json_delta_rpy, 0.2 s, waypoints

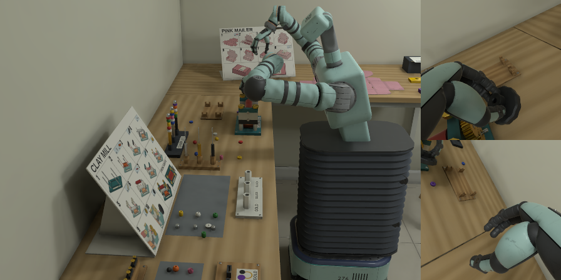R 398 -360 226, 1 0 -100, 91 42 1, 40, tips 13 13 105, 20 66 106, 5 65 105. L 447 -89 118, -1 -43 -90, -100 1 0, 14, tips 13 -28 104, 20 -56 105, 5 -55 104. Base. Camera 417 1828 783, 10 -90 -43, -99 -10 -2

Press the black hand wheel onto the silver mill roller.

{"right": {"position": {"x": 0.2, "y": 0.3, "z": 0.0}, "rotation": {"roll": -0.1, "pitch": 0.0, "yaw": 0.0}, "grip": 0.50, "thumb": {"thumb_x": 0.1, "thumb_y": -0.3, "thumb_z": 0.0}, "index": {"index_x": 0.0, "index_y": 0.1, "index_z": 0.0}, "middle": {"middle_x": 0.0, "middle_y": 0.1, "middle_z": 0.0}}, "left": {"position": {"x": 10.0, "y": 1.0, "z": 20.0}, "rotation": {"roll": -8.8, "pitch": 0.2, "yaw": 0.2}, "grip": 0.01, "thumb": {"thumb_x": 1.8, "thumb_y": -17.0, "thumb_z": -6.3}, "index": {"index_x": -1.2, "index_y": 8.7, "index_z": -2.3}, "middle": {"middle_x": -0.1, "middle_y": 8.6, "middle_z": -3.3}}, "base": {"forward": 0.2, "left": -0.7, "turn_left": 0.0}}
